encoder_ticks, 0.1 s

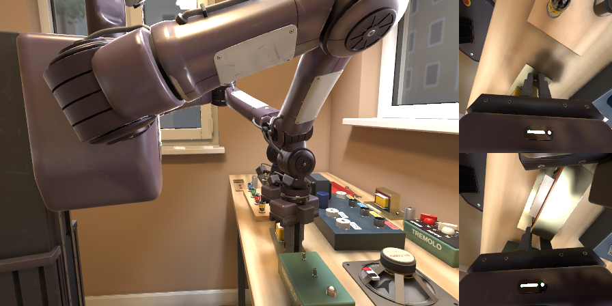R joints 112 19 -128 109 -56 11 74, 428 -81 24, 0 0 -100, 98 20 0, 15. L joints 103 15 -117 95 -66 10 91, 462 39 23, 0 0 -100, 98 19 0, 10. Torso joints 684. Base. Camera 120 -562 338, 30 94 -15, 95 -31 -2
3325,2268,594,3284,1416,2171,2892,15,3217,2216,718,3134,1303,2159,3085,10,684,0,0,2048

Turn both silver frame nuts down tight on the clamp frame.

3317,2273,602,3282,1407,2166,2938,0,3220,2214,711,3133,1309,2163,3034,0,684,0,0,2048
